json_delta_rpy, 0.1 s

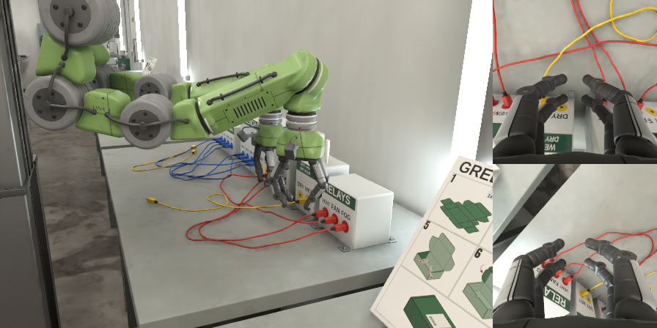R 459 -342 132, 0 0 -100, -77 64 0, 30, tips 18 -23 147, 18 23 146, -18 23 147, -18 -23 146. L 508 -90 92, 0 -1 -100, -3 100 -1, 23, tips 18 19 147, 18 -20 147, -18 -19 147, -18 19 147. Base. Camera 68 -1069 454, 34 89 -29, 93 -36 0

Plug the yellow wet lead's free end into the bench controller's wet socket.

{"right": {"position": {"x": 7.2, "y": 24.3, "z": -3.9}, "rotation": {"roll": 0.3, "pitch": -0.3, "yaw": 3.4}}, "left": {"position": {"x": -3.4, "y": 27.3, "z": -0.2}, "rotation": {"roll": -0.1, "pitch": -0.5, "yaw": 2.3}}}
